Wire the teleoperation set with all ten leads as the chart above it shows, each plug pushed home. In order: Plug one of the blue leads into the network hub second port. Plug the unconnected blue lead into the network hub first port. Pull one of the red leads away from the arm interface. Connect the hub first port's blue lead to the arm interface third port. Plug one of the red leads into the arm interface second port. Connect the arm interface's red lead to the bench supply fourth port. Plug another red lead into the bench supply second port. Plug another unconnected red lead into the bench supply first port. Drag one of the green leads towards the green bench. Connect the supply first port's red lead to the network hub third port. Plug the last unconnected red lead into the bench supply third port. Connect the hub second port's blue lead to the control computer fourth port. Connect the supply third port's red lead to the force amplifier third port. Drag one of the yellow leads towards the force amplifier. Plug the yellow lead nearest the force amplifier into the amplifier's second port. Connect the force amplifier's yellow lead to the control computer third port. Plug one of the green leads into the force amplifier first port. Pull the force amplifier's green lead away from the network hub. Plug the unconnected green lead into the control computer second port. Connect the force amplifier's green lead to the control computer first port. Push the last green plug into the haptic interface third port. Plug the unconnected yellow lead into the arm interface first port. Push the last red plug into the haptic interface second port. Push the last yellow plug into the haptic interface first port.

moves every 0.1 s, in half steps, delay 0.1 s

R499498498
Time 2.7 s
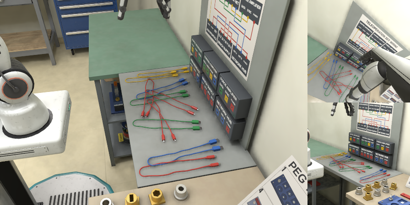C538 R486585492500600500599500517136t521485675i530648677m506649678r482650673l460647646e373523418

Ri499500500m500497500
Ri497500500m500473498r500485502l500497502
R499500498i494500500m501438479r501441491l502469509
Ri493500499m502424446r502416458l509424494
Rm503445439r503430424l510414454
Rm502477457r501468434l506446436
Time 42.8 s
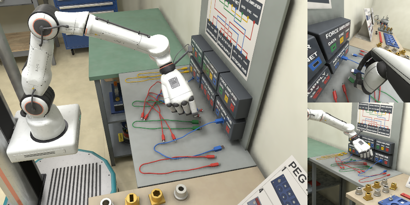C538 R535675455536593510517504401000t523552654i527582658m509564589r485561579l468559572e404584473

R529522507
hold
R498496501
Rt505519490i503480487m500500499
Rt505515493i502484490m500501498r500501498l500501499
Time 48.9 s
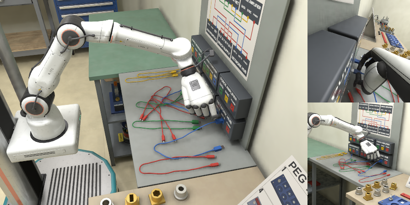C538 R553680457534594507512503401000t524552654i529581657m509564589r485562579l469560572e423594476

R505500502502502499500
R503500503500504500500
R505500502500506500500
R508500503
R510500502
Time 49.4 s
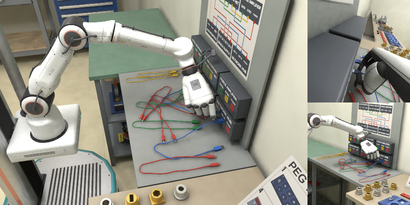C538 R554680458535594506508503400000t522552654i526582657m509564589r485562579l469560572e424596476

R510498502500500500500
R510498502
hold
hold
hold
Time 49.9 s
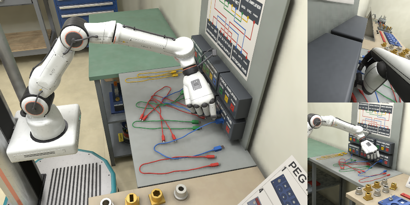C538 R554680458535594506507503400000t522552654i526582657m509564589r485562579l469560572e425596476

Rt504512495i503487494
R504498500501500502500t500499500i500499500l500500501
Ri500501500l500500501
R503500501500498500500t500498500i499502500l501500500
R498502501t501499500i500502500l501500500
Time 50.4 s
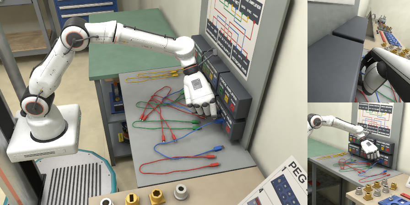C538 R555680458535594506507503400002t521550654i525583657m509564589r485562580l468560573e426597476

R495502498499496498500t501498500i500503500
R487502495497490497500
R477502492494486496500t500498500
R475502493493486494500t500499500i499503501
R479500496495488493500
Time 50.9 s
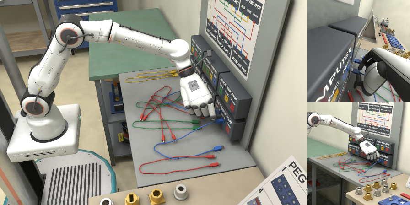C538 R552680457537593505515499401006t522548654i525586657m509564589r485562580l468560572e421593476

R487500499t501500500i500500499m500498507r501500504l500499502
R495498498499498498500t502500500i500500499m500499508r501497508l501496505
Rt502500501m500499508r501494507l501497509
Rm500500508r500497507l500499505
R498498501t501502501i500497500m500499509r500499507l501499507
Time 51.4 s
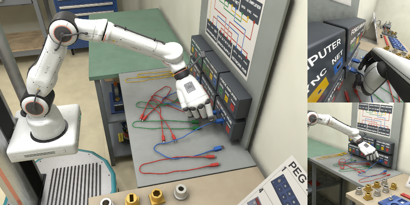C538 R550681457539592505520497402006t524548654i525587657m509563597r486557587l469556579e417591475

Rt501505500i501495500
hold
Rt500504500i500495500
Ri500495500
Rt500497500i500495500
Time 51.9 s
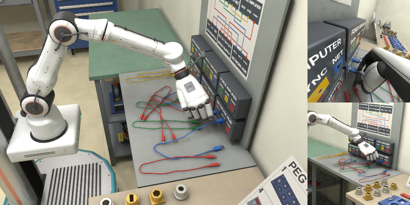C538 R550681457539592505520497402000t524552655i526581657m509562605r486557594l470555585e417591475

Ri501495500
Rt501507496i501493496m500500499r500500499l500501499
Rt502516493i503488492m500500495r500500496l501501496
Rt502520491i503485490
Ri503484489m500500495r500500496l501501496
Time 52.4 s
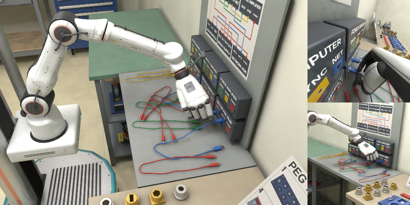C538 R550681457539592505519497402000t524553654i527578657m509562602r486557591l470556582e417591475

Rt503519490i503481488m500500496r500500496l501501496
Rt503520489i502479486m500500496r499500496
Rt503520489m500500496r499501496l500501497
Rt505520489m500500496r500501496l500501497
Ri504478486m500500496r500501496l500501497
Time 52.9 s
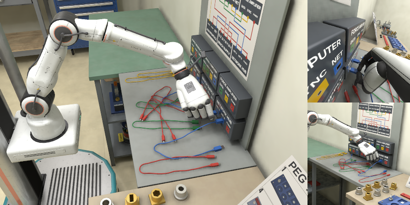C538 R550681457539592505519497402000t523556653i527579658m509562595r486558585l470558577e417591475

Rm500500496r500501496l500501497
hold
Ri505478486m500501497r499502498l500501498
hold
hold
R503500503m500501500r500502499
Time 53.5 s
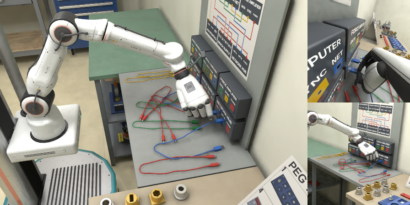C538 R550681457539592504519497402000t523556653i526579657m509563589r486560580l469560572e417591475

R506498504
R511498504
R513498505
R516498506
R517498508
